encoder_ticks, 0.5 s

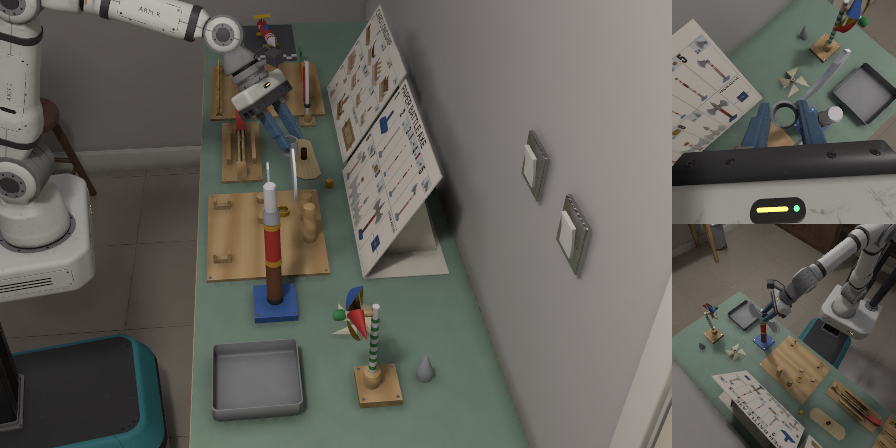R joints 20 8 99 -25 41 -138, 583 -253 366, 42 -45 -79, -74 -68 -1, 30. Torso joints 397. Base. Camera 309 -1521 1167, 22 76 -61, 96 -27 1
2272,2134,3174,1764,2520,479,30,397,0,0,2048

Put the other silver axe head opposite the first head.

2363,2106,3232,1817,2471,377,28,397,0,0,2048
